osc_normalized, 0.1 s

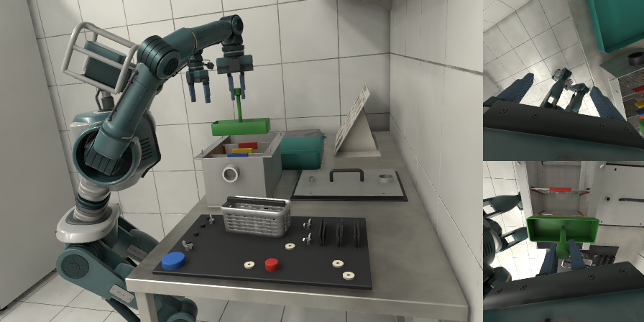R 447 -77 342, 0 -1 -100, 99 -11 0, 21. L 327 330 302, 0 0 -100, 49 -87 0, 110. Base. Camera 329 -1257 464, 9 96 -27, 99 -12 -10

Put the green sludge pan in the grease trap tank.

[0.018, 0.105, -0.028, 0.000, 0.000, 0.000, 1.00, 0.000, 0.000, 0.000, 0.000, 0.000, 0.000, -1.00, 0.000, 0.000, 0.000]
